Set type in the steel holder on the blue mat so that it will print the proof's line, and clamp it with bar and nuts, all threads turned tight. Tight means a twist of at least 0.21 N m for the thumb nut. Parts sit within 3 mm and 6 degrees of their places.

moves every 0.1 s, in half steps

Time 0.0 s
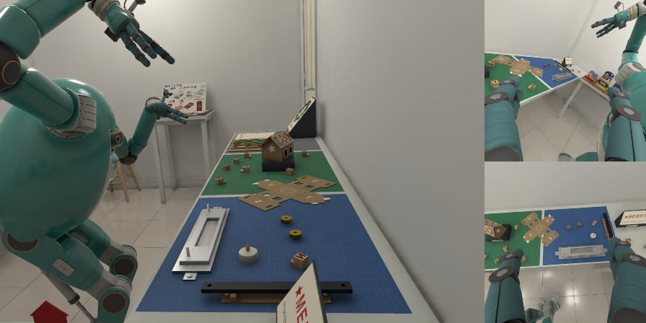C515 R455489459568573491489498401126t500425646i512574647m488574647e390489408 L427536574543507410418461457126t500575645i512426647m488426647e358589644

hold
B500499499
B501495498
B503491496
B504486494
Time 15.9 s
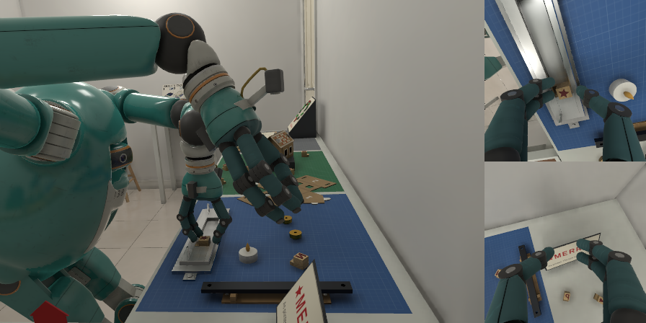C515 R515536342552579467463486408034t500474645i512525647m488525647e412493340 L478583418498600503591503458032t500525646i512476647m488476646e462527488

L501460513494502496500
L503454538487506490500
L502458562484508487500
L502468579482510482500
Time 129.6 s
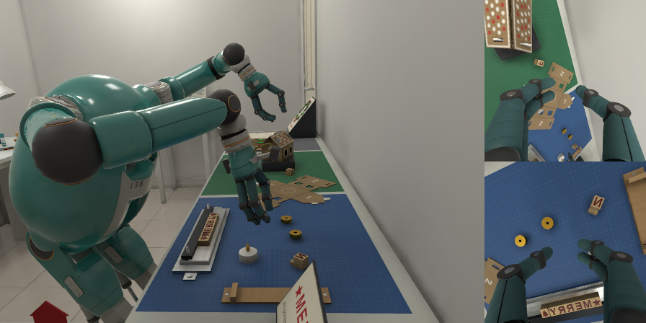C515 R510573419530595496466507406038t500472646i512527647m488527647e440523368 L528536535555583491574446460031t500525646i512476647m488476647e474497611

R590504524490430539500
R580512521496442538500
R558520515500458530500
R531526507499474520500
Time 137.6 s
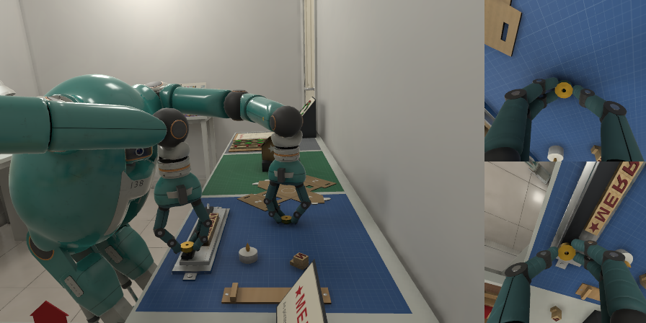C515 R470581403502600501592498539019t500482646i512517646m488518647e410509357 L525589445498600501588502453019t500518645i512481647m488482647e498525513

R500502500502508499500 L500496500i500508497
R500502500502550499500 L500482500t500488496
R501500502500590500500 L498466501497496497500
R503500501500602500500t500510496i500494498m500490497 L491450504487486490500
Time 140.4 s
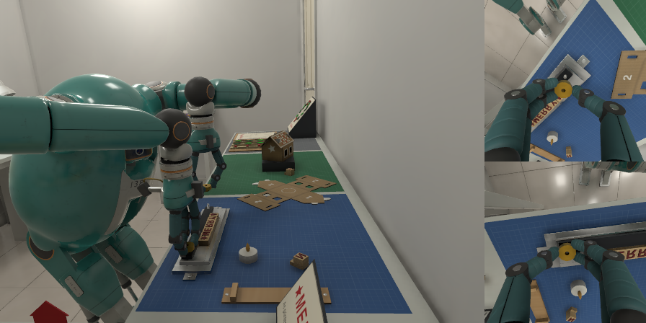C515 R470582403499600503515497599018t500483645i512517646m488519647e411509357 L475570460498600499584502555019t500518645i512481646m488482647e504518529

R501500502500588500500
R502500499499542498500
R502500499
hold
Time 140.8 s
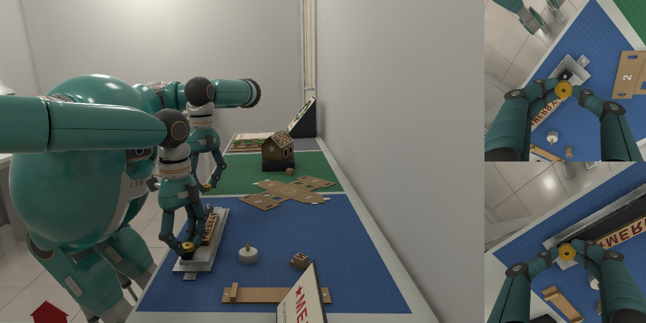C515 R470582403501600502553497585020t500481646i512517646m488519647e410509357 L475570460498600499584502555019t500518645i512481646m488482647e504518529

Rt500510496m500488496
Rt500505498i500497499m500494498
Rt500499500i500501500m500501500
Rt500499500i500502500m500502500
Rt500498500i500503500m500503500
Rt500497500i500504500m500504500
Rt500493500i500506500m500505500
Rt500495500m500503500
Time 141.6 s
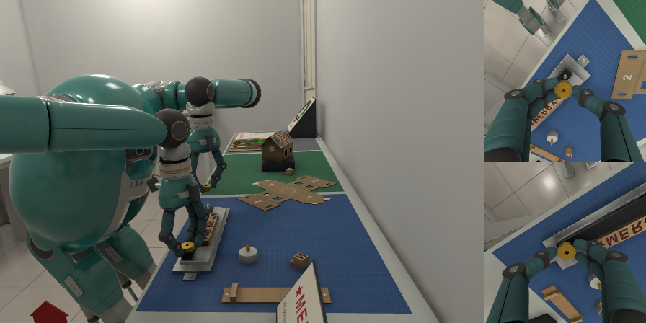C515 R470582403501600502552497585028t500477646i512522647m488524647e410509357 L475570460498600499584502555019t500518645i512481646m488482647e504518529

Ri500503500
hold
Rm500500499
R501498502498470501500 L500506500500496500500
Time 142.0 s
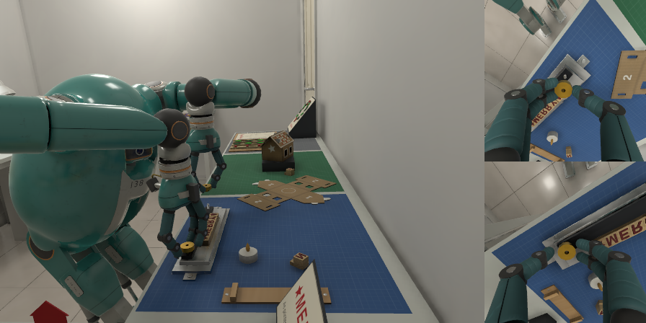C515 R470582403501600502550498586033t500475646i512524647m488525647e410509357 L475570460498600499583502555019t500518645i512481646m488482647e504518529

R503494503496422500500 L501516502500488500500
R505492502496390500500e512498504 L501526502500482500500
R503496501496380500500e507496501 L501532502498478501500
R500498500498380501500 L500532500498482501500
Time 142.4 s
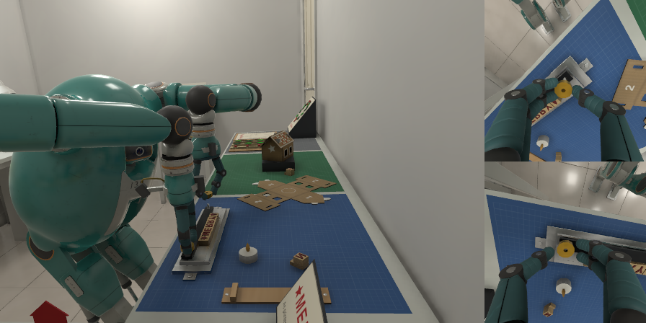C515 R471580403500600500474500597033t500474646i512524647m488525646e412509358 L475575460498600498575502566019t500518645i512481646m488482647e504521529

R500500500500380500500 L500528500
R500502500500380500500 L500522500
R501500502500378500500 L500514500
R501500502500380500500e503494503 L500510500
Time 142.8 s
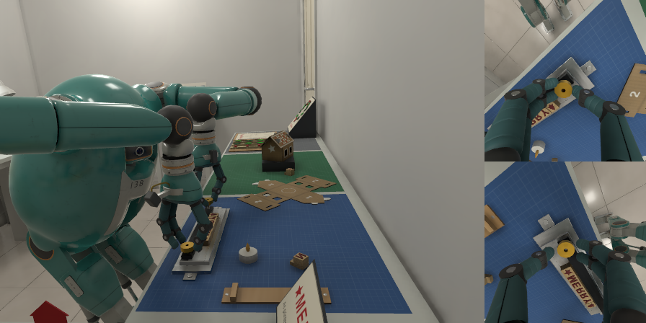C515 R471580403500600500414500551033t500474646i512524647m488525646e412510358 L475579460498600498574503567019t500518645i512481646m488482647e504524530

R500500500500382500500 L500510500
R500498500499380498500 L500510500
R498500501499380498500 L500508500
R498500501500380500500
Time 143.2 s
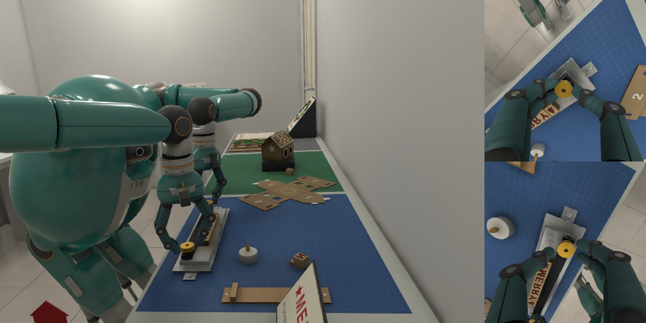C515 R470580403500600500410500456033t500474646i512524647m488525646e412509358 L475581460498600498574503567018t500518645i512482646m488482647e504525530

R500500500500380500500
R500500500500380500500
R500502500500380500500e500498500
R500502500500380500500
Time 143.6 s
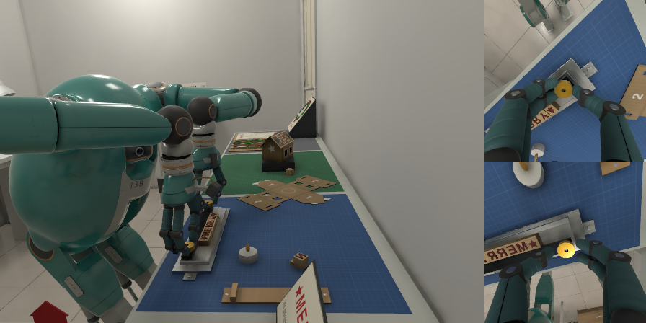C515 R470580404500600500477500403033t500474646i512524647m488525646e412510358 L475581460498600498574503567018t500518645i512482646m488482647e504525530

R500500500499382498500
R497500499499378498500
R499500498500378500500 L502502499
R499500498500380500500e501496502
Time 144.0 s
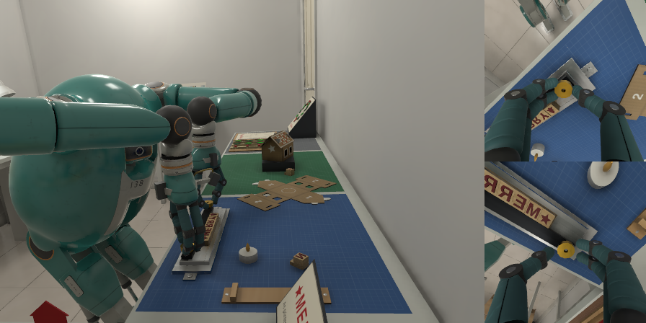C515 R470581403500600500561500421033t500474646i512524647m488525646e412510357 L475581460498600498574503567018t500518645i512482646m488482647e504525530

R500500500500382500500
R500502500499380498500 Lt500490497i500509497m500510497
R499506498500380500500
R501504497498380501500
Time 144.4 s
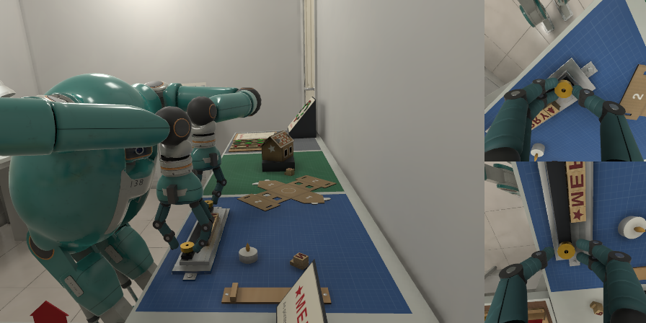C515 R470581403500600500599500485033t500474646i512524647m488525646e412510357 L475581460498600498574503567019t500518646i512482646m488483647e504525530

R501502497498380501500e503496501 Le502500499
R502502499500410500500
R502500499500456500500
hold
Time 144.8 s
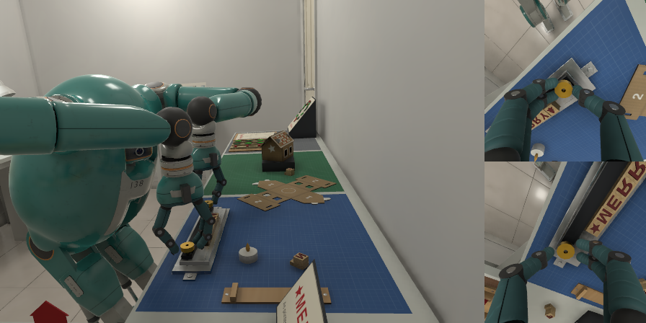C515 R470581403500600500588500547033t500474646i512524647m488525646e412510358 L475581460498600498574503567019t500518646i512482646m488483647e504525530

R500500500
Rt500502500i500499500
Rt500506500i500495500m500496500
hold
Rt500506500i500495500m500496500
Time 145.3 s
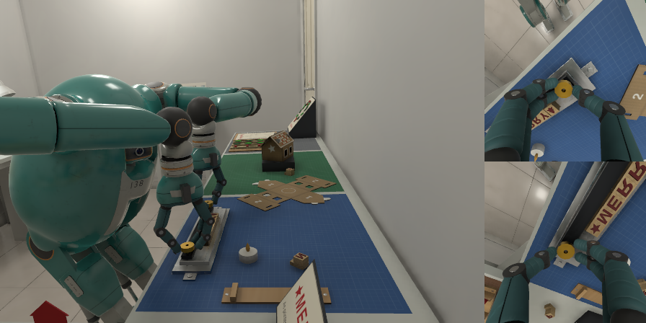C515 R470581403500600500589500547025t500479646i512520647m488522646e412510358 L475581460498600498574503567018t500518646i512482646m488483647e504525530

Rt500501500i500495500m500496500
Ri500495500m500496500
Ri500499500m500496500
Rm500496500
Rm500496500
Rt500503499i500498499m500499500
Rt500507498i500495499m500497499
Rt500511496i500492497m500494497
Rt500512496i500490497m500492497
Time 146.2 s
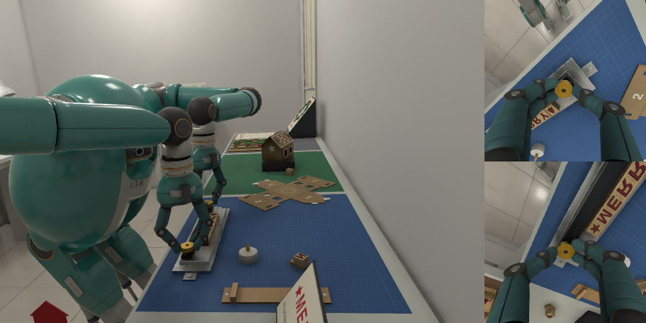C515 R470581403500600500589500546020t500481646i512518647m488516646e412510358 L475581460498600498574503567018t500518646i512482646m488483647e504525530

R500500500500530500500i500491497 L502502499500530500500
R502498499500578500500t500510497i500492498m500494498 L503502497500576500500
R503498501502610499500t500508497i500493498m500495498 L502502495502608499500
R503500501502620499500 L500502496502618499500
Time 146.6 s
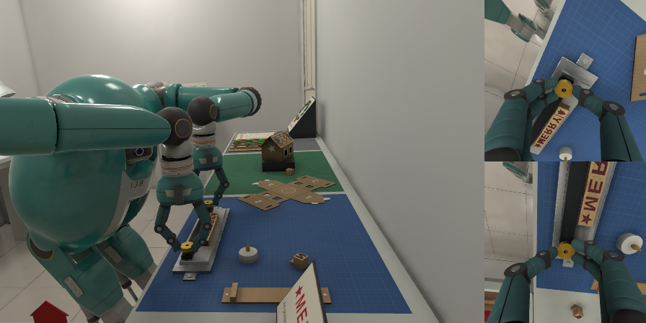C515 R470581403500600500600500501019t500481646i512517647m488516646e412510358 L475581460498600499596502527018t500518646i512481646m488483647e504524529

R503500501500620500500i500494498 L501502497500620500500
R501500502500620500500m500495499e503492503 L501502497500620500500
R501500502500620500500 L501502497500620500500
R503498501500620500500 L499502498502620499500
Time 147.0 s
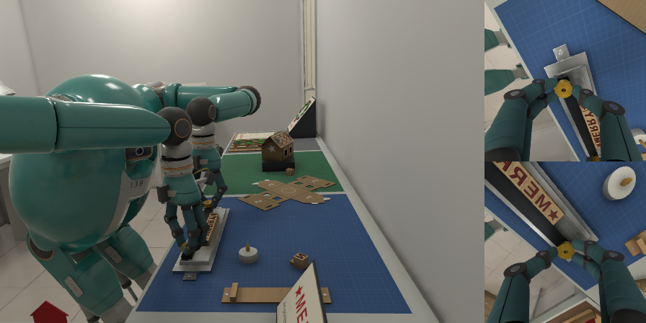C515 R470581403500600500564500423019t500481646i512517647m488517646e412509358 L475581459498600501582502443018t500518646i512481646m488483647e504523528

R503500501500620500500 L499502498502620499500
R503500501502622499500 L499502498500620500500
R503500501502620499500t500509497i500493498m500494498 L499502498500618500500
R502500499500620500500t500510496i500491497m500492497 L499502498500620500500
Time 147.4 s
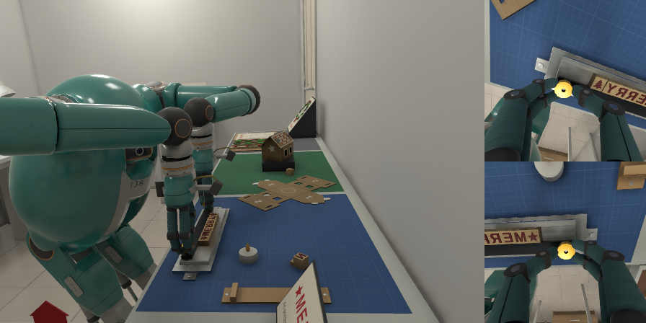C515 R470581404500600500481500402019t500481645i512518647m488517647e412510358 L474581459500600503510503401018t500517646i512481646m488483647e503523526

R502500499500620500500t500511496e503494503 L500502500500620500500
R502500499500620500500 L500502500500620500500
R502500499502620499500t500507498i500493498m500495498 L500502500500620500500
R502500499502620499500 L500502500500620500500
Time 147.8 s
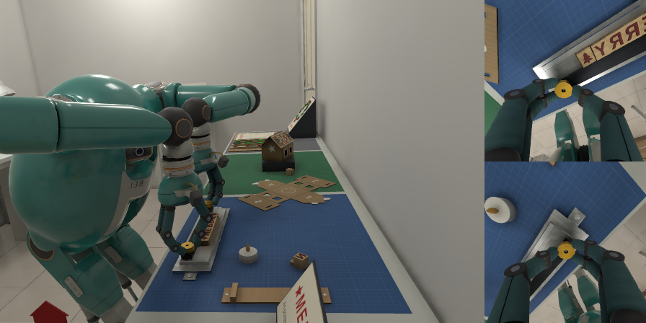C515 R471581403500600500412500452019t500481645i512518647m488516646e412510358 L474582460502600502430503429018t500517646i512481646m488483647e503522526

R502500499501620502500m500494498 L501502502500620500500
R502500499501620502500t500509497i500492498m500493498 L503502501500620500500
R502500499500620500500t500510496i500491497m500492497 L502502499500620500500
R502500499500622500500t500511496i500490496e497496499 L502502499500620500500
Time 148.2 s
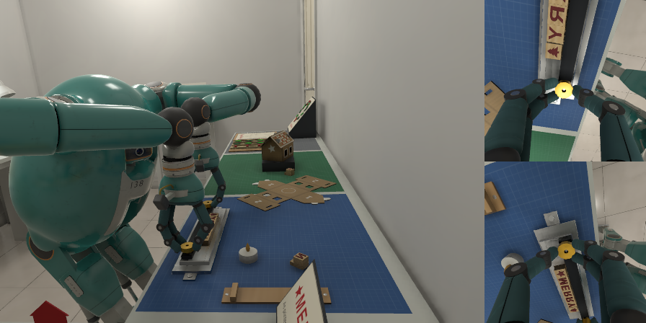C515 R471581403500600500407500538019t500481645i512518647m488517646e412510358 L474582460503600500400503508018t500518646i512481646m488484647e504521527

R502500499500620500500t500510496 L503502501500618500500e503492507
R502500499500620500500 L503502501500620500500
R500500500500620500500i500490497 L502504499500620500500
R500500500502620499500e499490503 L504504498500620500500
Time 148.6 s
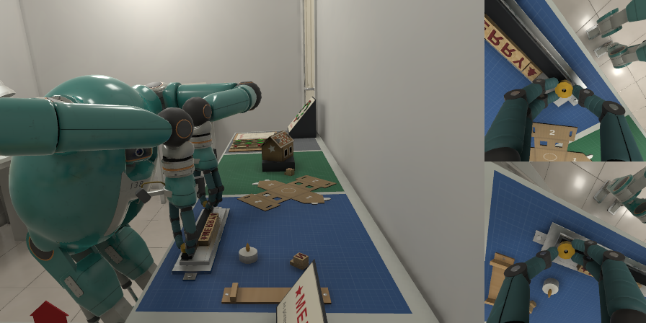C515 R470581403500600500470500595019t500481645i512517646m488516646e412510358 L474582460502600498442503581018t500518646i512482646m488484647e504520529

R500500500502620499500 L504502498501620502500
R500500500500620500500 L504502498501620502500
R500500500500590500500 L502504499500588500500
R502500499500542500500t500509497i500492498m500494498 L502502499500542500500
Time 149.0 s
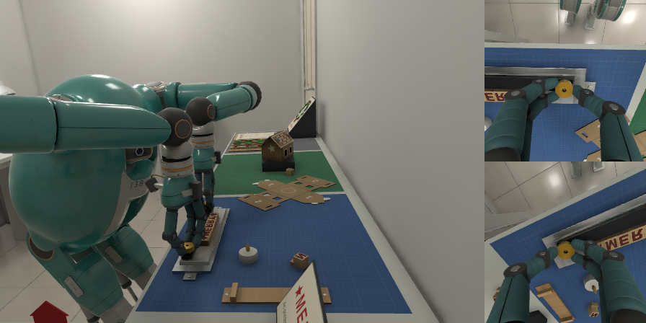C515 R470582403500600500543500590019t500481645i512517647m488516646e412509358 L475582460499600497512503599018t500518646i512482646m488484647e504520530

Rt500508498i500494498m500495499 L500502500500512500500
Lt500488496m500507498
Rt500509497 Lt500489496i500508498
Rt500504499i500497499m500498499 Lt500495498i500504499m500503499
Rt500500499i500501500m500500499 Lt500501500i500500499m500500499
Rt500498500i500502500m500502500 Lt500502500i500498500m500499500
